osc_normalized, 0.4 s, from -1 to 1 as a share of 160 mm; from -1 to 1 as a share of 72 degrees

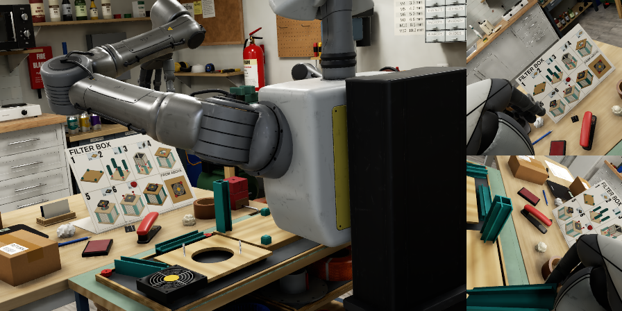R 706 -362 241, -2 -5 -100, 56 83 -6, 11, tips 15 32 133, 16 70 135, 7 48 68, -12 47 60. L 659 59 449, 0 0 -100, -100 0 0, 104, tips 9 10 133, 25 -112 135, 6 -113 135, -11 -113 131. Base. Camera -769 779 617, 82 -53 -21, -56 -83 -7

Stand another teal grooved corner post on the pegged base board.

[0.020, 0.187, -0.045, -0.056, -0.144, 0.161, 1.00, 0.000, 0.000, 0.000, 0.000, 0.000, 0.000, 0.000, 0.000, 0.000, 0.000, 0.000, 0.000, 0.000, 0.000, 0.000, 0.000, 0.000, 0.000, -1.00, 0.000, 0.000, 0.000, 0.000, 0.000, 0.000, 0.000, 0.000, 0.000, 0.000, 0.000, 0.000, 0.000, 0.000, 0.000]
